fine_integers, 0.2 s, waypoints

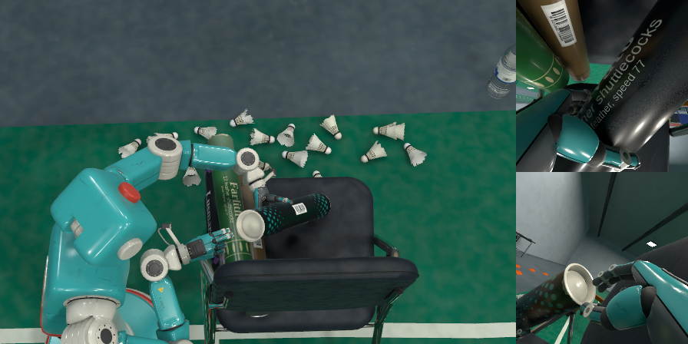R 348 85 739, 73 44 -52, 62 -10 78, 20, tips 10 16 82, 15 46 83, 4 46 83, -7 26 44, -14 26 40. L 493 183 607, 79 -60 14, 36 63 69, 62, tips 12 7 81, 14 -65 82, 3 -65 83, -7 -65 81, -18 -68 68. Camera 355 -480 2087, 5 47 -88, 100 -6 2
34785,8494,73857,16569,18858,13408,2028,1007,1565,8194,1528,4588,8267,403,4577,8282,-657,2649,4358,-1450,2617,3954,49264,18260,60697,9302,10824,915,6207,1161,664,8115,1416,-6535,8234,313,-6531,8350,-716,-6547,8149,-1838,-6786,6763

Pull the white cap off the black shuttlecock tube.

35030,8595,73805,16525,18802,13442,2105,1007,1514,8195,1532,4600,8270,402,4683,8284,-656,2628,4436,-1439,2624,3956,49302,18228,60676,9307,10821,915,4673,1082,-2857,7907,1305,-3439,7940,341,-5005,8173,-657,-5781,8232,-1842,-6853,6704
